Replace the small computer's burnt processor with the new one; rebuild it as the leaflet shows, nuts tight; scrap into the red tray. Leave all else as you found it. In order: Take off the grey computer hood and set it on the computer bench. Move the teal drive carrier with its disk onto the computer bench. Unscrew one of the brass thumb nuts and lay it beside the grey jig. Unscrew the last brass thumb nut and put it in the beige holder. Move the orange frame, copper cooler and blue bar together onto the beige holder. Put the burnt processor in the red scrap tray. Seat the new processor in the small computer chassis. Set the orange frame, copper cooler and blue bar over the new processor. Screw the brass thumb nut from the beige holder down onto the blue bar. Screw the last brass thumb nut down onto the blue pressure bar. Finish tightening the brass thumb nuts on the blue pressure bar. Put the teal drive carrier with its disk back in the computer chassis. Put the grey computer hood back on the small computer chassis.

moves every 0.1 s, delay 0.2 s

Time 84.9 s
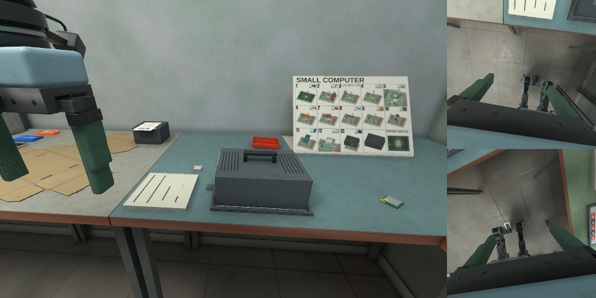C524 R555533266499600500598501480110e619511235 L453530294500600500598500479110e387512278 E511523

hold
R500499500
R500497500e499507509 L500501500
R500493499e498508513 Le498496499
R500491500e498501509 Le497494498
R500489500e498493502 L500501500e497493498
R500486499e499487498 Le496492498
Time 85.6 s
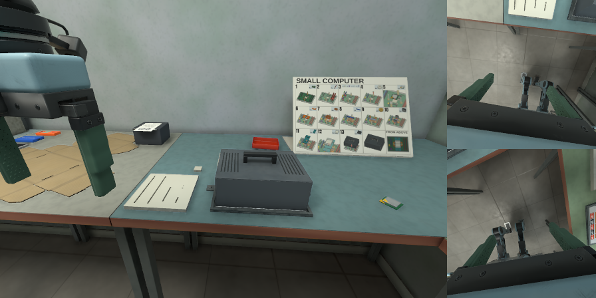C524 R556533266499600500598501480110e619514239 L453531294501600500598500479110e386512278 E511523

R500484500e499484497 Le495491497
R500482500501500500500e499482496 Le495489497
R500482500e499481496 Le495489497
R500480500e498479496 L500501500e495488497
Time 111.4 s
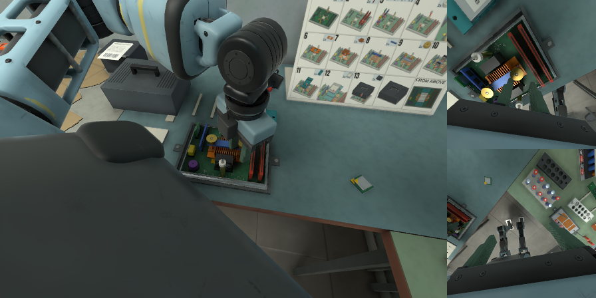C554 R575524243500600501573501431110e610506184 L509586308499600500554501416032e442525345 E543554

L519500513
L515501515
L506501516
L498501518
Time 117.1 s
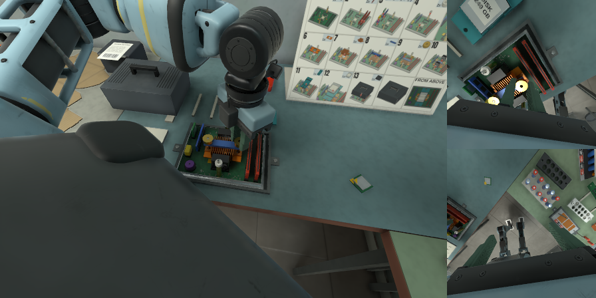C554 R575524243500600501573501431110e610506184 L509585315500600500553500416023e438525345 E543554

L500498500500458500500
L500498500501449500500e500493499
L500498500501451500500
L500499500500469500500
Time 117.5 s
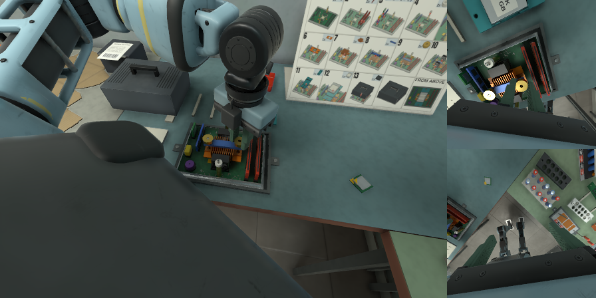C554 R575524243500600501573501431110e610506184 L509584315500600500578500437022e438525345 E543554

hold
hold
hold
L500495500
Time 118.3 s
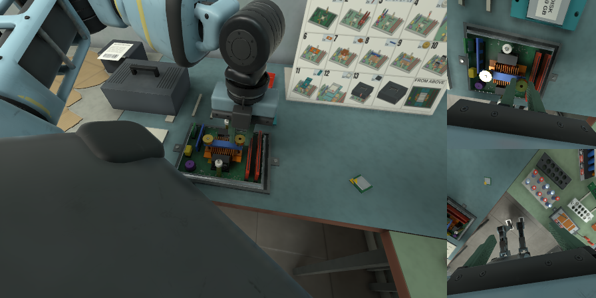C554 R575524243500600501573501431110e610506184 L509583315500600500598500479022e438523344 E543554

L524495505500526500500e522495499
L529500506500529500500
L530500507500531500500
L529500507500532500500
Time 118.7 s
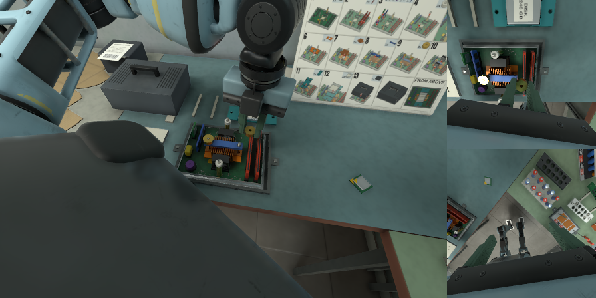C554 R576524243500600501573501431110e610506184 L516577316500600500590500456022e444521344 E543554

L529500506500531500500
L529501506500531500500
L530503506500532499500e526502495
L530510506500531499500
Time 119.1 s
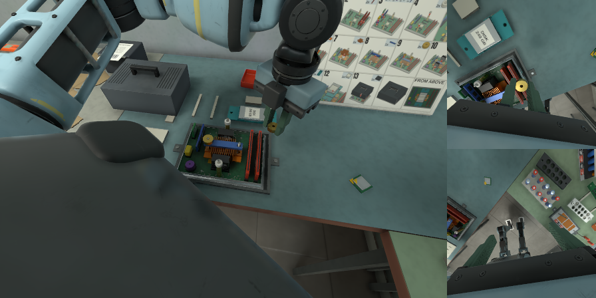C554 R576524243500600501573501431110e610506184 L527577318500600500565500424022e456522343 E543554

L527519506500529500500
L520531505500522500500
L512538503500514499500
L505535501500507499500
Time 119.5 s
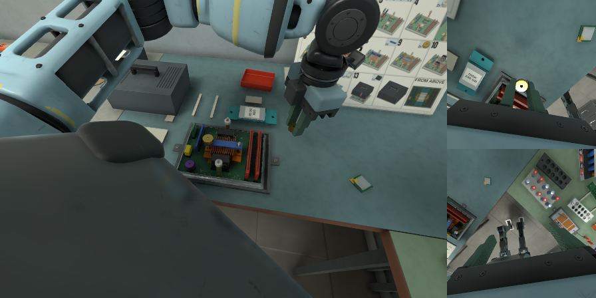C554 R575524243500600501573501431110e610506184 L542581321499600500518500402022e467525341 E543554

L502527500e503510500
L500518500
L500511500
hold
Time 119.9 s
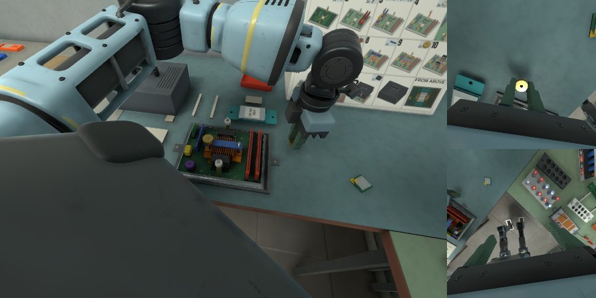C554 R575524243500600501573501431110e610506184 L545596322500600500505500400022e470533341 E543554

L500501500
hold
hold
L500501500
hold
L500502500
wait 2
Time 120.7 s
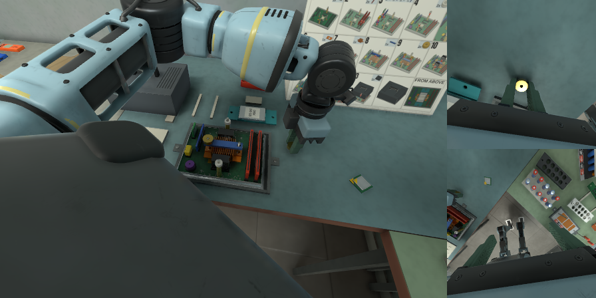C554 R575524243500600501573501431110e610506184 L545599322500600500505500400022e471534341 E543554

L500502500500500500510
L500502500500500500509
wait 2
L500497500
L500492500
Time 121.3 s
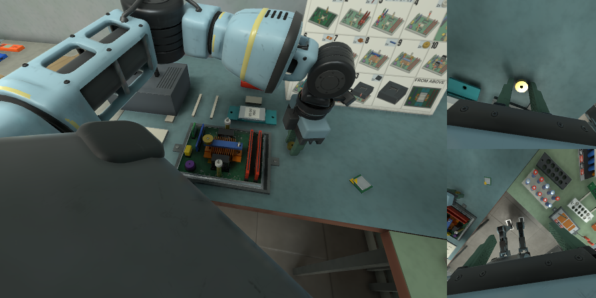C554 R575524243500600501573501431110e610506184 L545599322500600500505500400031e470534341 E543554

L499483500
L498474500500501500500
L491466499500504500500
L480462498500508500500
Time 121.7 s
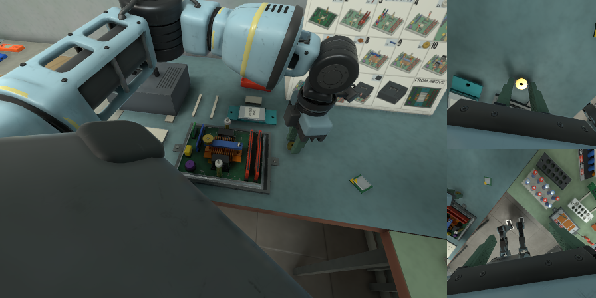C554 R575524243500600501573501431110e610506184 L545595322500600500505500400031e470533341 E543554

L467467498500512500504e470482505
L457479496500516501500
L450490496500518501500
L448497496499519500500
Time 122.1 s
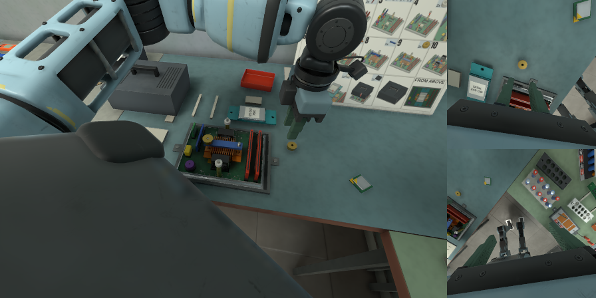C554 R575524243499600501573501431110e610506184 L536580321501600500493500400034e462526343 E543554

L448499496499520500500
L448500495500520501500
L448501495500519501500e449504496
L450502496499519501500e450506493
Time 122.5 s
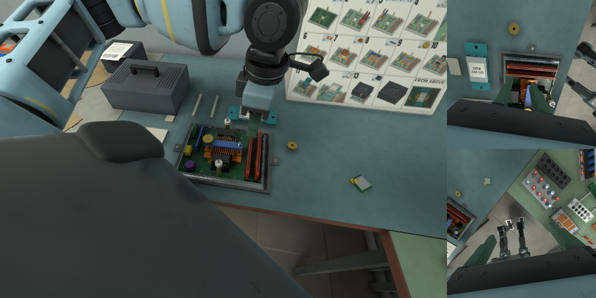C554 R575524243499600501573501431110e610506184 L517578320501600500469500405035e441527345 E543554

L460508496499515501500e461508492
L476518498500509500500
L490520499500504500500
L497515500
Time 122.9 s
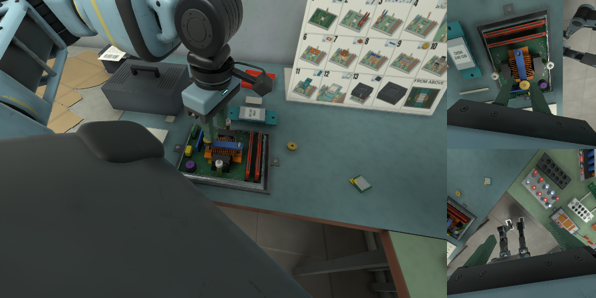C554 R575524243500600501573501431110e610506184 L494579318500600500442500419035e421529343 E543554

L499509500
hold
hold
hold
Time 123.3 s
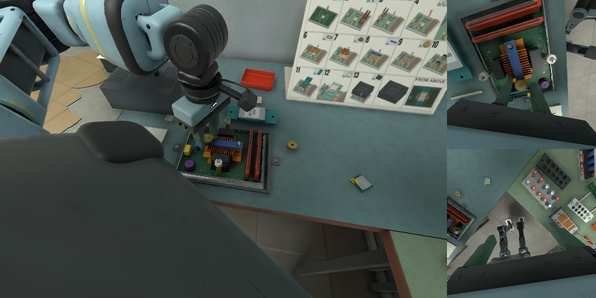C554 R575523243500600501573501431110e610506184 L491585318500600500439500421035e417532342 E543554

L501500500500500500464
hold
hold
hold
L500500500500488500500
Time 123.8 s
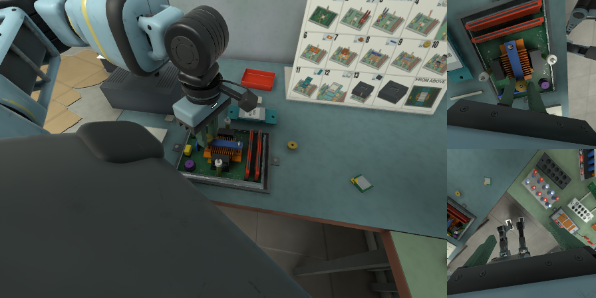C554 R575523243500600501573501431110e610506184 L491585318500600500439500421025e417532342 E543554

L500500500500466500500
L499500500500451500500e500497499
L499500500500447500500
L499500500500446501500
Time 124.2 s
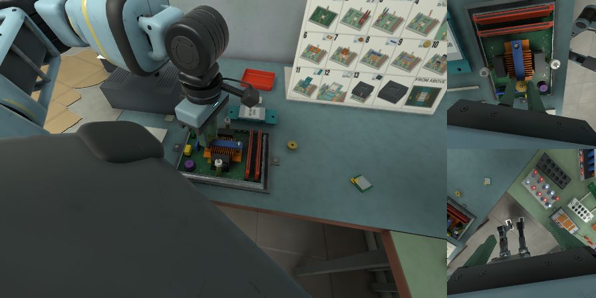C554 R575523243500600501573501431110e610506184 L491585318500600500450500413022e417532342 E543554

L499500499500446501500
L499500499500458500500e500497499
L499500499500480500500
L499500499500495500500
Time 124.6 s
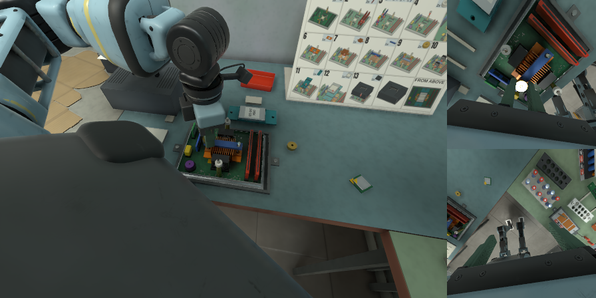C554 R575524243500600501573501431110e610506184 L491586318500600500537500407022e417532342 E543554

hold
hold
L499500499500501500510
hold
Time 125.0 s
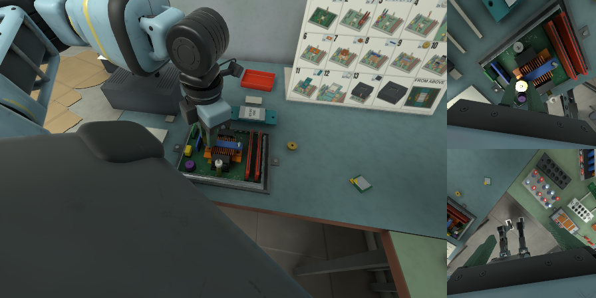C554 R575524243500600501573501431110e610506183 L491586318500600500554500416022e417531342 E543554

L500500499
hold
L499500500
L496500501
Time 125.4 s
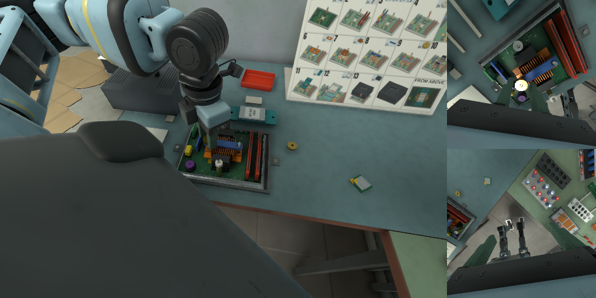C554 R576524243500600501573501431110e610506184 L491586318500600500553500415032e417532342 E543554

L497500502
L500500505
L506500508
L512500511
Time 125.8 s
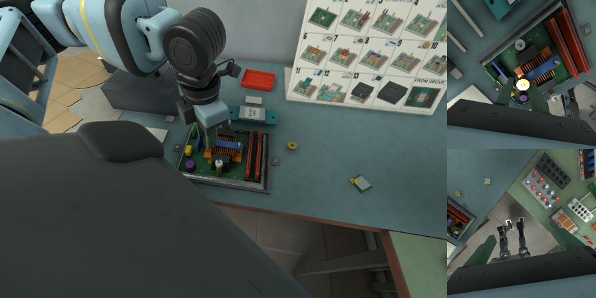C554 R576524243500600501573501431110e610506184 L490586318500600500553500415032e416532341 E543554

L512500515
L504500516
L496500515
L491500512
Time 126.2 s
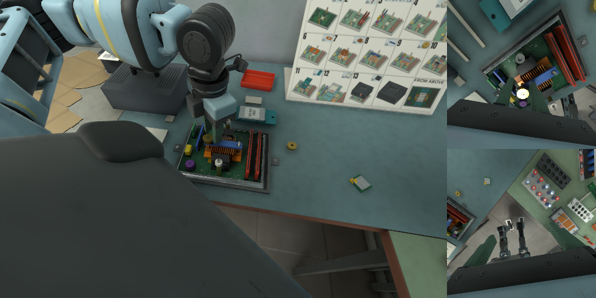C554 R575524243500600501573501431110e610506184 L494586323500600500553500415032e419532342 E543554

L488500506
L485500499
L483500491500500501500
L483501486
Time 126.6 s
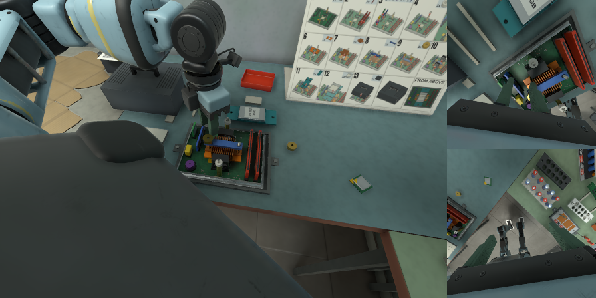C554 R575524243499600501573501431110e610506183 L490586327501600500554500416032e414533341 E543554

L489501483
L497501481
L505501480
L512501479
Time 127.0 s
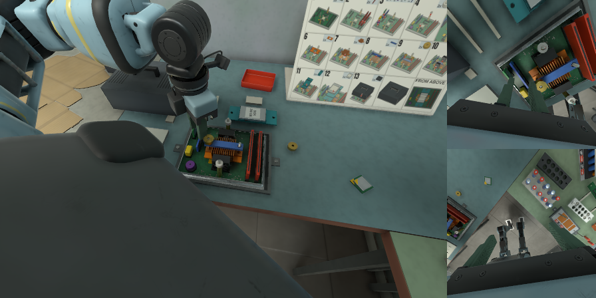C554 R576524243500600501573501431110e610506183 L485586324500600502555502416030e409534338 E543554

L516501489e517494506
L519501501
L521501511
L518501513
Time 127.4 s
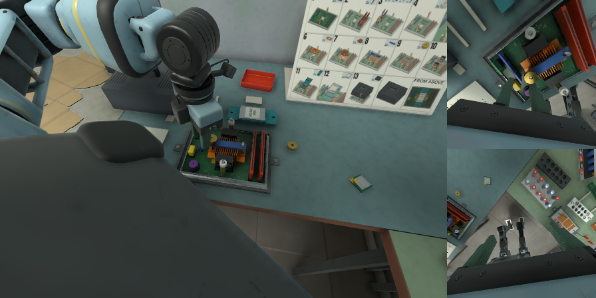C554 R576524243500600501573501431110e610506184 L488586318499600500553500415032e414532341 E543554

L510500514
L502500516
L494500518
L489501515
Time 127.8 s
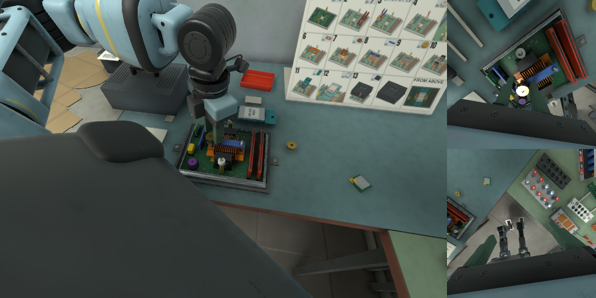C554 R575524243499600501573501431110e610506184 L494586323500600499553499415033e419532343 E543554

L485501507
L483501498
L480501489
L481501486
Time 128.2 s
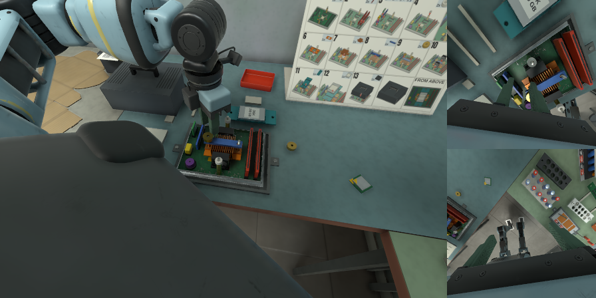C554 R575524243499600501573501431110e610506183 L491586328501600501554500416032e414533341 E543554

L488501483
L498501481
L505502480
L512502480
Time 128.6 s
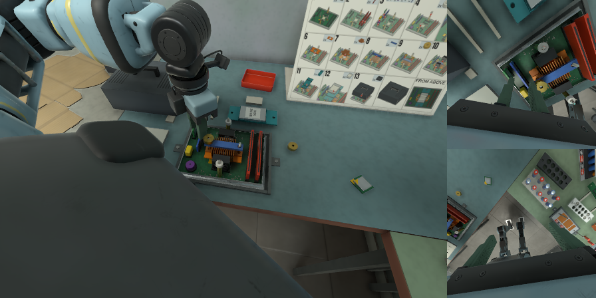C554 R576524243500600501573501431110e610506183 L485586324500600502555501416030e409534338 E543554

L515502490
L519502501e517495505
L521501511e515495505
L518501513e514497504
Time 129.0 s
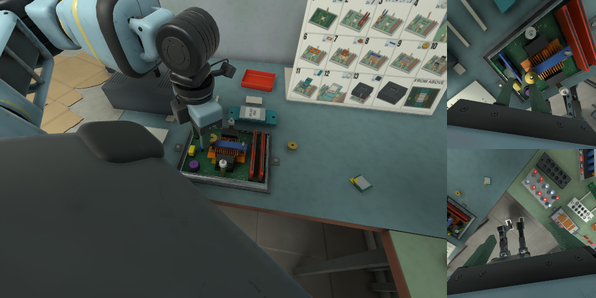C554 R576524243500600501573501431110e610506184 L488586318499600500553500415032e414533341 E543554

L511501514
L502501515
L494501518
L488501516
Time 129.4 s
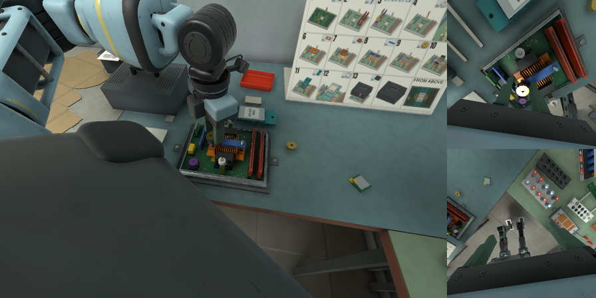C554 R575524243500600501573501431110e610506184 L494586322500600499553499415034e419532343 E543554

L485501508
L482501498
L480501489
L481501486
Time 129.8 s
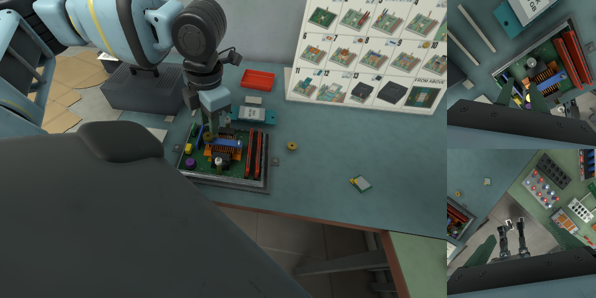C554 R575524243499600501573501431110e610506183 L492586328501600500554500416032e414533341 E543554

L488501483
L497501481
L505502480
L512502480
